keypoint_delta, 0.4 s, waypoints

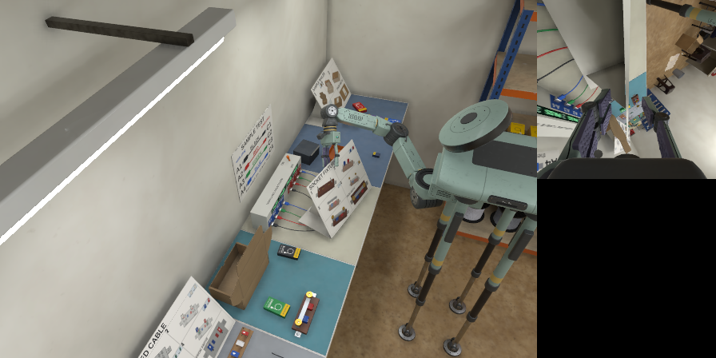R 203 1252 1357, -2 71 -70, 69 -50 -53, 50. Base. Camera 1517, -6 70 71, 100 8 0

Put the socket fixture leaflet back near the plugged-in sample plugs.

R482454514472519522528480481 B500500500
